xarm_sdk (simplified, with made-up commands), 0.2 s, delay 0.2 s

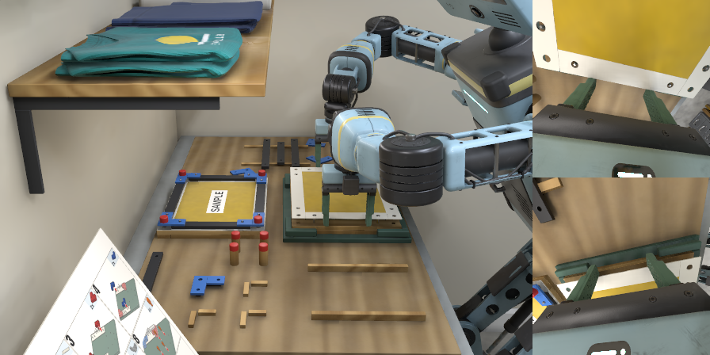R 435 -241 68, 0 -3 -100, -100 0 0, 80. L 435 78 67, 0 1 -100, -100 0 0, 80. Base. Camera 576 1239 655, 3 -92 -39, -100 -3 -1
right.set_servo_cartesian([434.7, -241.2, 67.8, -179.8, -1.6, -89.9])
right.set_gripper_position(621)
left.set_servo_cartesian([435.0, 78.2, 66.9, 179.8, 0.8, -89.9])
left.set_gripper_position(620)
base.move(0.0, 0.0, 0.0)

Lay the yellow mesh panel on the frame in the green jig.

right.set_servo_cartesian([433.7, -234.4, 58.8, -180.0, -0.3, -89.7])
right.set_gripper_position(620)
left.set_servo_cartesian([434.7, 71.3, 58.1, 180.3, -0.4, -90.2])
left.set_gripper_position(618)
base.move(0.1, -0.1, 0.0)
